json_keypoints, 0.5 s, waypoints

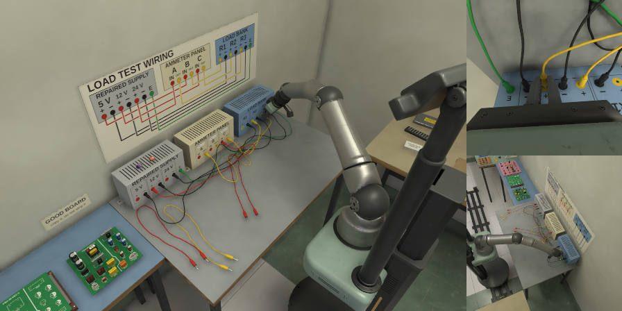R 725 -349 860, 50 0 -86, 0 100 0, 10. Base. Camera -112 799 1868, 51 -54 -67, -73 -68 -1
{"arm": {"points": [665.2, -348.9, 964.0, 725.5, -363.8, 860.2, 725.4, -333.5, 860.2]}, "base": [0.0, 0.0, 0.000]}

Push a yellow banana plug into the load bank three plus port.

{"arm": {"points": [684.2, -349.0, 963.5, 744.3, -358.9, 859.6, 744.3, -338.9, 859.6]}, "base": [0.0, 0.1, 0.000]}
